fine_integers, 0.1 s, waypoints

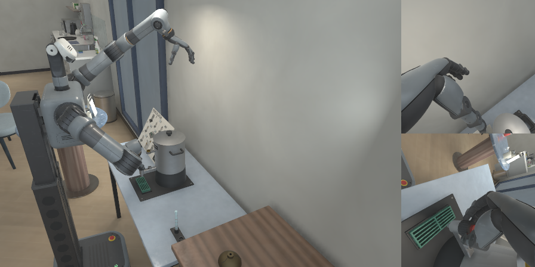R 376 14 156, 44 -1 -90, -34 92 -18, 25, tips 11 24 123, 25 66 123, 6 67 123, -14 43 57. L 632 -25 779, 0 0 -100, -100 0 0, 96, tips 17 13 122, 29 -106 123, 6 -107 125, -18 -107 121. Base. Camera 174 -1391 1115, 34 82 -46, 93 -38 2
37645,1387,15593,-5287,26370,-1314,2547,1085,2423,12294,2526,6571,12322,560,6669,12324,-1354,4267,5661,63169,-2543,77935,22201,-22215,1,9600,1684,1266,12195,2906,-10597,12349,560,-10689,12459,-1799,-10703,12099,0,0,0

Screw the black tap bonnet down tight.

37863,1469,15804,-1121,26918,-2318,955,2385,5561,11201,2421,5569,12064,560,5506,11942,-1331,4182,5721,63172,-2429,77972,22200,-22214,24,9600,1685,1263,12196,2906,-10597,12349,560,-10689,12459,-1799,-10703,12099,-6,-2,-1
